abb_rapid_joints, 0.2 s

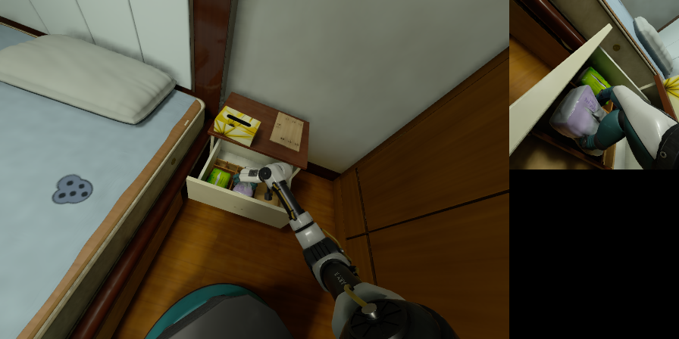R joints 32 32 89 58 -64 -55, 559 -363 71, 8 -7 -99, 68 73 0, 64, tips 15 4 125, 24 82 126, 7 84 125, -10 43 56, -22 42 51. Torso joints 20. Base. Head -33 31. Camera 299 -53 766, 37 -47 -80, -48 -84 27
MoveAbsJ [31.9,32.5,88.7,58.1,-63.6,-55.3], vmax, fine, tool0;
g_MoveTo 64.1;
Set_thumb [15.4,3.9,124.6];
Set_index [23.7,82.2,125.6];
Set_middle [6.8,83.9,125.1];
Set_ring [-10.5,42.7,55.8];
Set_little [-22.1,41.7,50.8];
Set_torso [19.7];
Set_base [0.0,0.0,0.0];
Set_head [-33.4,31.3];

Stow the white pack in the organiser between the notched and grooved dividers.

MoveAbsJ [32.5,31.2,86.0,57.7,-62.6,-57.6], vmax, fine, tool0;
g_MoveTo 49.4;
Set_thumb [15.6,13.8,125.4];
Set_index [23.5,77.7,125.3];
Set_middle [6.4,78.2,124.2];
Set_ring [-10.7,42.7,55.7];
Set_little [-21.3,41.0,51.5];
